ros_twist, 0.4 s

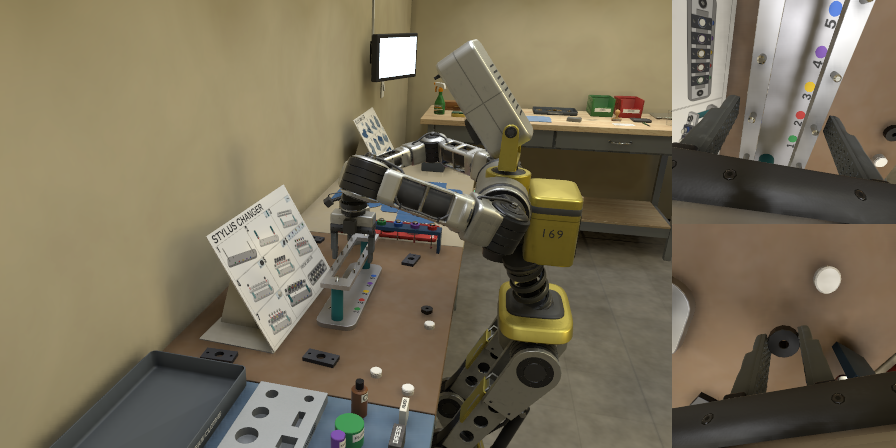R 476 -250 49, 0 0 -100, 71 -70 0, 29. L 410 28 117, 0 1 -100, -100 -1 0, 85. Base. Camera 87 1332 707, 26 -90 -35, -96 -27 0

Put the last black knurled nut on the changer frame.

right_twist: {linear: {x: -0.038, y: 0.069, z: 0.108}, angular: {x: 0.00, y: -0.01, z: 0.51}}
right_gripper: {position: 0.000}
left_twist: {linear: {x: -0.012, y: 0.002, z: 0.058}, angular: {x: 0.02, y: 0.00, z: 0.00}}
left_gripper: {position: 0.085}
cmd_vel: {linear: {x: 0.000, y: 0.000}, angular: {z: 0.000}}
